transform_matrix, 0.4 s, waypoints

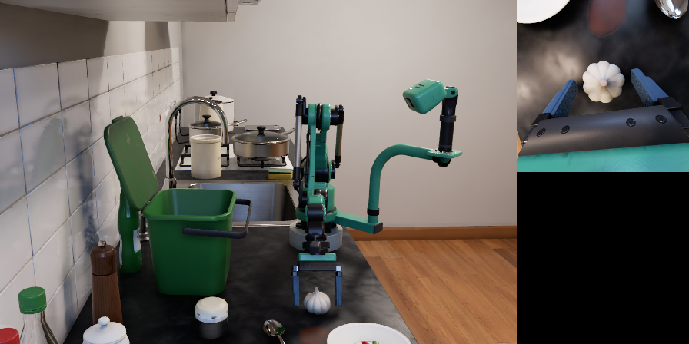R 304 225 22, 33 30 -90, 70 -71 2, 76. Camera 1135 806 540, -72 -65 -24, -67 74 0
matrix: 0.632 0.702 0.328 0.304 0.637 -0.712 0.296 0.225 0.441 0.022 -0.897 0.022; gripper: 0.076

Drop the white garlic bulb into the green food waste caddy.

matrix: 0.632 0.702 0.328 0.307 0.638 -0.711 0.296 0.227 0.441 0.023 -0.897 0.017; gripper: 0.044
